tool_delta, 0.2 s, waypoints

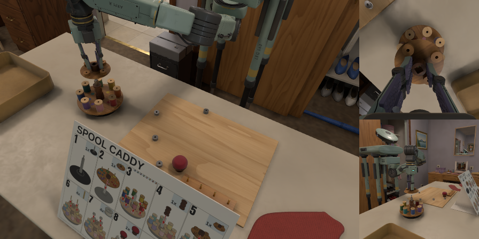R -271 510 725, 1 100 0, -90 1 -44, 26. Base. Camera 709, 4 73 68, 100 -5 0

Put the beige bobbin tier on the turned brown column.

R497507512499500500490 B500500500
